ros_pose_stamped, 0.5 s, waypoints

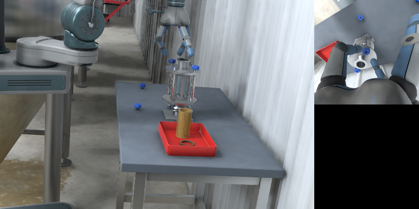R 529 -61 234, 1 -4 -100, 99 13 1, 40, tips 0 -29 157, 123 0 139, 0 29 158, -124 0 139. Camera -151 -1603 577, 36 88 -31, 93 -35 10
pose: {position: {x: 0.5287, y: -0.0605, z: 0.2342}, orientation: {x: 0.660, y: 0.751, z: -0.011, w: 0.017}}
gripper: {position: 0.0399}
thumb: {thumb_x: 0.0000, thumb_y: -0.0294, thumb_z: 0.1570}
index: {index_x: 0.1230, index_y: 0.0000, index_z: 0.1388}
middle: {middle_x: 0.0000, middle_y: 0.0294, middle_z: 0.1578}
ring: {ring_x: -0.1235, ring_y: 0.0000, ring_z: 0.1386}

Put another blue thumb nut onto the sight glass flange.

pose: {position: {x: 0.5307, y: 0.0181, z: 0.2537}, orientation: {x: 0.696, y: 0.718, z: 0.000, w: 0.002}}
gripper: {position: 0.0406}
index: {index_x: 0.1233, index_y: 0.0000, index_z: 0.1383}
middle: {middle_x: 0.0000, middle_y: 0.0297, middle_z: 0.1569}
ring: {ring_x: -0.1240, ring_y: 0.0000, ring_z: 0.1383}
